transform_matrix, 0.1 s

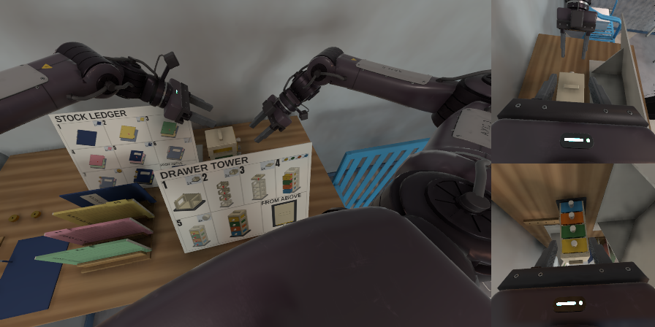R 495 -276 185, 18 65 -74, -97 26 0, 60. L 532 -137 288, -20 -74 -64, -97 26 0, 60. Base. Camera 119 -36 648, 49 -26 -83, -47 -88 0
right matrix: -0.193 -0.965 0.177 0.495 -0.716 0.262 0.647 -0.276 -0.670 -0.002 -0.742 0.185; gripper: 0.060
left matrix: -0.164 -0.967 -0.197 0.532 -0.619 0.257 -0.743 -0.137 0.768 0.000 -0.640 0.288; gripper: 0.060
base: 0.000 0.000 0.000

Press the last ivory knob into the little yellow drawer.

right matrix: -0.194 -0.966 0.174 0.491 -0.718 0.260 0.646 -0.292 -0.669 0.000 -0.743 0.197; gripper: 0.063
left matrix: -0.163 -0.966 -0.199 0.532 -0.619 0.258 -0.742 -0.137 0.768 0.002 -0.640 0.316
